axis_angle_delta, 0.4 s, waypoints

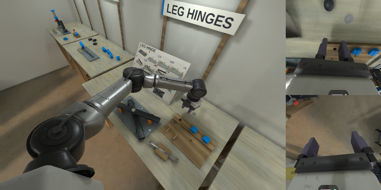R 300 -359 257, 0 0 -100, 0 -100 0, 94. L 594 343 60, -1 0 -100, 21 -98 0, 34. Base. Head 68 49. Camera 189 72 646, 25 61 -75, 93 -37 0

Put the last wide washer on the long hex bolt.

right position: 0.0 0.0 0.0; rotation: 0.99 0.15 0.00 0.1
left position: 5.9 -2.1 -2.5; rotation: 0.32 -0.75 0.57 0.9
base: 0.0 0.0 0.0
head: -0.1 0.0
